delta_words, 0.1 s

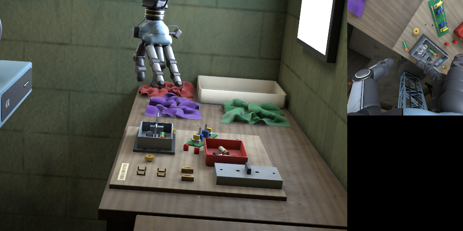R -54 343 1725, -4 100 -2, 53 0 -85, 58, tips 0 -42 176, 30 122 159, 0 39 178, -30 125 156. Camera 1326, 2 26 97, 100 -7 0

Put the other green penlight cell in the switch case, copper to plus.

R up 16 away 2 tipnear 1 ccw 28 tipleft 1 open 1t500500500i500503497m500500500r500500500
